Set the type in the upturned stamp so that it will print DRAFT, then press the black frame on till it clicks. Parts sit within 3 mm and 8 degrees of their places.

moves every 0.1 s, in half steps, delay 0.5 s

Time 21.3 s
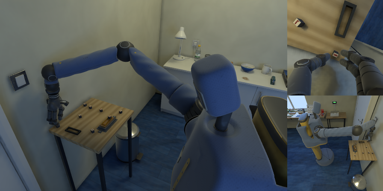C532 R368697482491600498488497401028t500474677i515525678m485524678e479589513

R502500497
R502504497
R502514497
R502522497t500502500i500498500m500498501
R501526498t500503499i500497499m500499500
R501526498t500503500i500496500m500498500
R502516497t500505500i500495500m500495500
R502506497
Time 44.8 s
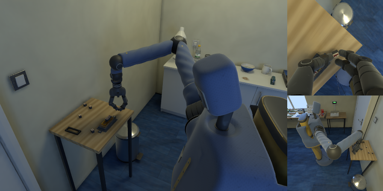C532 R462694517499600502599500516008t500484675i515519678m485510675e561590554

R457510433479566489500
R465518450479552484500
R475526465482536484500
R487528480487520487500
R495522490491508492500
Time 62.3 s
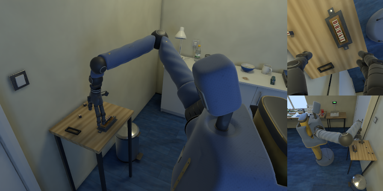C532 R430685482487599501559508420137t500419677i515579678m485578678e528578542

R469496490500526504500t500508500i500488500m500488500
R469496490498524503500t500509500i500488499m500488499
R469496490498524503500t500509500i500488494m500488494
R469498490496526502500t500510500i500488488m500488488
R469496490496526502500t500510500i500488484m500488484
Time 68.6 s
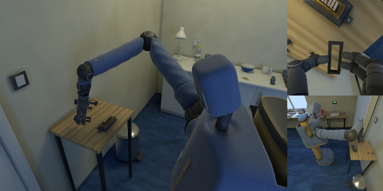C532 R413690480479597507515511402033t500471658i515526660m485526660e512579534

R561526524497448475500e521522516
R543532518495462478500e505520510
R524532510496478483500e492516505
R512524503497490489500e488510500
R506512499
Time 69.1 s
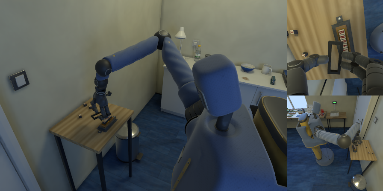C532 R439690489488599505580513441033t500471658i515526660m485526660e535581545

R503504499
R501500498
hold
hold
hold
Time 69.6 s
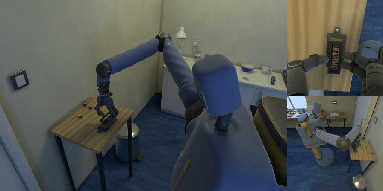C532 R446698492500600500591500459033t500471658i515526660m485526660e535584546

hold
R502500497497502501500
R502502494
hold
R502500497
R502502497
R501504498
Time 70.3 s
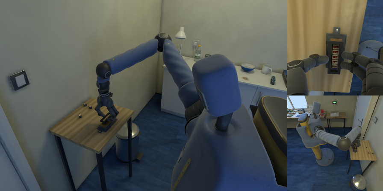C532 R446698492500600500591500458033t500471658i515526660m485526660e535584546

R501504498
R503506499
R503508499
R501508498
R502506497
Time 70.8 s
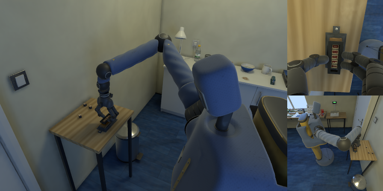C532 R446700492500600499591500458033t500471658i515526660m485526660e535585547

R502506497
R501504498
hold
R501504498
hold
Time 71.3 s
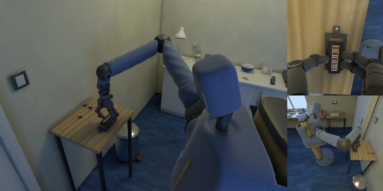C532 R446702492500600499591499458032t500471658i515527660m485526660e534586547

hold
Rt500507497i500494497m500495498
Rt500502499i500498499m500498499
Rt500499500i500501500m500501500
Rt500498500i500502500m500502500
Rt500497500i500503500m500503500
Rt500496500i500504500m500503500
Rm500503500
hold
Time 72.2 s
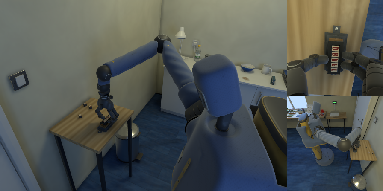C532 R446703492500600499591499458034t500470658i515527660m485527659e534587547

R502494497t500500501m500502501
R501488498
R501484498t500506501i500496500m500497501
R501482498t500507500i500495500m500495500
R501484498i500495500m500495500
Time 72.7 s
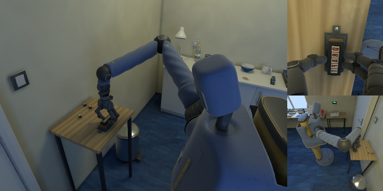C532 R446704492500600499591499458042t500466658i515532660m485531659e534587547

R500488500502500501500t500503500i500495500m500495500
R500492500t500497500i500495500m500495500
Rt500499499i500499499m500499499
Rt500508496i500493497m500493497
R502500497t500505500i500498500m500498500
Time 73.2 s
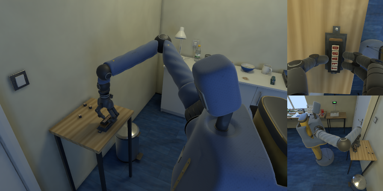C532 R446700492500600499591500458033t500472659i515528660m485528660e535586547

R502504497t500502500i500498500m500498500
R501508498t500507497i500493498m500493498e495498497
R501510498t500501500i500499500m500499500e495498497
R501512498t500505498i500496499m500495499e494510501
R499518497t500496503i500505503m500505503
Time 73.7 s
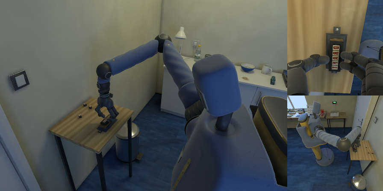C532 R446700492499600499591500458024t500476657i515522658m485522658e535586547

R501524498500502500500t500495504i500506504m500506504
R500526500t500494505i500507505
R500530500t500493506i500507506m500507506
R501532498t500492506i500508506m500508506
R501532498502500501500t500491507i500509507m500508507
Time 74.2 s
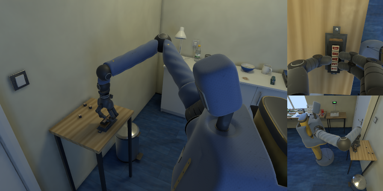C532 R446702492500600500591500458015t500481655i515518657m485518657e534586547

Rt500490508i500510508m500509508
Rt500488508m500510508
Rt500488509i500511509m500511509
Rt500487509i500512509
R501530498t500486509i500513509m500512509
R504526498t500486509i500513509m500512509
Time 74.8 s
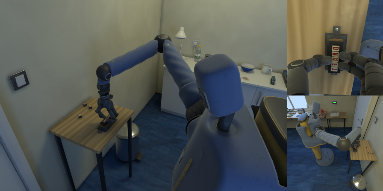C532 R446702492500600500591500458016t500481655i515519656m485519657e534586547

R504518498i500513509m500512509
R504512498t500487508i500513509m500513509
R505502496t500488507i500513508
R508490495t500502499
R508476495t500500495i500520504m500519504
R506462494t500495498i500528505m500527505e513486499
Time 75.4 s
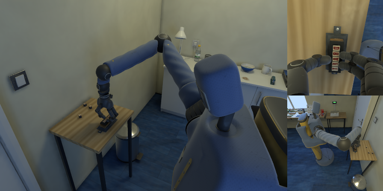C532 R445701492500600500591500458021t500477658i515520659m485521659e534586546

R507446493502500504500t500490504i500512503m500513503e520478498
R513438491504500505500i500500501m500500501
R522436488505500508500i500491499m500492499
R528438482506500513500
R534442479509500515500m500497499
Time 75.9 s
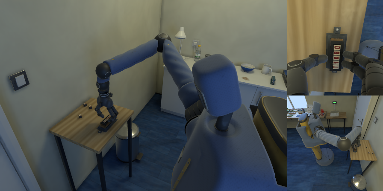C532 R446697492500600500590500457046t500468662i515537667m485537667e536583546

R538444477511500516500e548490507
R538450477510500518500e549490505
R538460477508500517500e544502509
R533476481508500514500
R526488485505500510500
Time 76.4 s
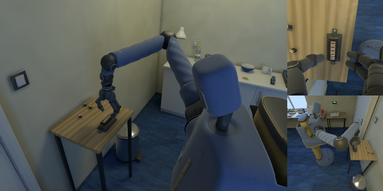C532 R451681490491599504590510458060t500459667i515541669m485541669e546580548

R516494489504500505500
R509496494503500502500
R503498495
R502498497
hold
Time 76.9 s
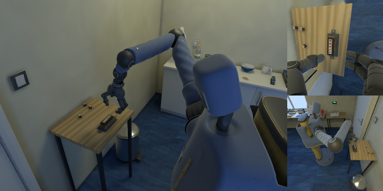C532 R460671484475596513587528459059t500459667i515540669m485540668e556578549

hold
hold
hold
hold
hold
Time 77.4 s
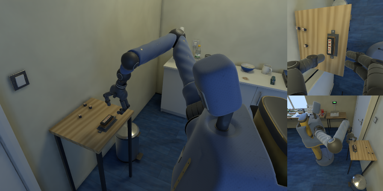C532 R461671484473595514586530460059t500459667i515540669m485540668e556578549

hold
hold
hold
hold
hold
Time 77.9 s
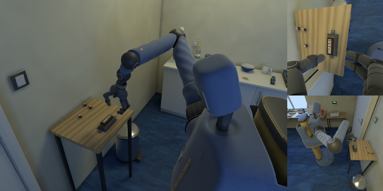C532 R461671484473595514586530460059t500459667i515540669m485540668e556578549

hold
hold
hold
hold
hold
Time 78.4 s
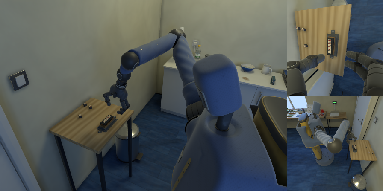C532 R461671484473595514586530460059t500459667i515540669m485540668e556578549

done
